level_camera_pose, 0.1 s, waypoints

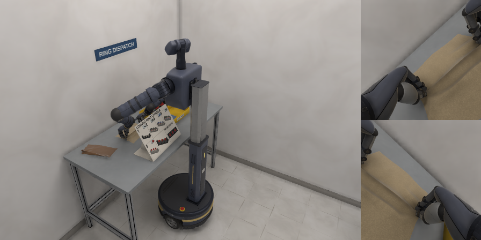R -359 1223 1969, 0 100 0, -90 0 44, 0, tips 14 39 125, 22 50 126, 4 50 125, -13 47 122, -28 49 109. L -470 1223 1787, 0 100 0, 79 0 -62, 0, tips 15 -38 125, 22 -49 125, 3 -46 125, -13 -47 122, -27 -49 110. Base. Camera 1246, 0 51 86, 100 0 0
R410806742500600500410500544000t500500500i500500500m500500500r500500500l500500500 L382806697500600500579500438000t500500500i500500500m500500500r500500500l500500500 B500500500

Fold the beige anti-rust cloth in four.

R410802742500600500410500544000t506536481i497478489m501491495l500501500 L382802696500600500579500438001t505462481i496520490m503508495 B500500501
